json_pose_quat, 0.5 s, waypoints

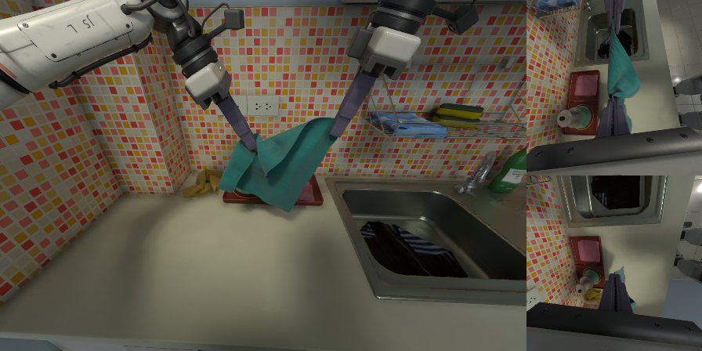R 546 -128 332, 22 21 -95, -97 19 -18, 2. L 552 50 296, 15 -45 -88, -99 -13 -11, 2. Base. Head 3 31. Camera 160 4 452, 85 4 -52, 5 -100 0
{"right": {"position": [0.546, -0.128, 0.332], "rotation": [0.153, -0.637, 0.756, 0.012], "gripper": 0.002}, "left": {"position": [0.552, 0.050, 0.296], "rotation": [0.121, 0.719, -0.650, 0.216], "gripper": 0.002}, "base": [0.000, 0.000, 0.000], "head": [0.049, 0.550]}

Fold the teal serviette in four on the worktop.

{"right": {"position": [0.548, -0.129, 0.351], "rotation": [0.095, -0.639, 0.759, -0.080], "gripper": 0.003}, "left": {"position": [0.554, 0.053, 0.285], "rotation": [0.132, 0.717, -0.647, 0.222], "gripper": 0.004}, "head": [0.049, 0.552]}
